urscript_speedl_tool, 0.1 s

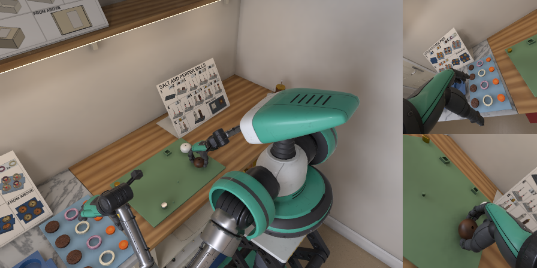R -11 1011 970, 0 100 1, -83 0 55, 49, tips 15 12 125, 24 76 125, 6 77 125, -10 41 66, -21 40 59. L -296 798 520, 0 100 0, 88 0 -47, 96, tips 15 12 123, 21 -106 124, 4 -106 125, -13 -107 122, -28 -104 102. Base. Camera 1037, 0 65 76, 100 0 0

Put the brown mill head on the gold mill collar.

speedl(in_tool([0.000, 0.002, -0.018, 0.00, 0.00, 0.00]), a=5) # right
rq_move(169) # right
set_thumb([0.010, 0.116, -0.030]) # right
set_index([0.000, -0.058, -0.010]) # right
set_middle([0.000, -0.046, -0.019]) # right
set_ring([0.000, 0.000, -0.019]) # right
set_little([0.005, 0.000, -0.014]) # right
speedl(in_tool([0.000, 0.000, 0.000, 0.00, 0.00, 0.00]), a=5) # left
rq_move(0) # left
set_thumb([0.000, 0.000, 0.000]) # left
set_index([0.000, 0.000, 0.000]) # left
set_middle([0.000, 0.000, 0.000]) # left
set_ring([0.000, 0.000, 0.000]) # left
set_little([0.000, 0.000, 0.000]) # left
set_base([0.000, 0.000, 0.00])
